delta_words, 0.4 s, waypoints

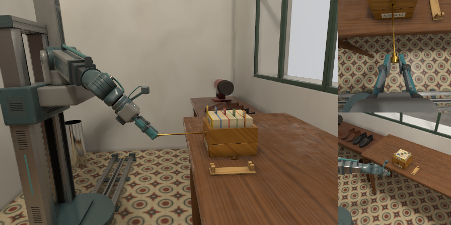R -68 245 764, 68 73 -1, -1 0 -100, 19. Camera 1090, -1 22 97, 100 5 0

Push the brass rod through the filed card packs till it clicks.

R right 13 down 1 away 1 tipaway 0 close 19
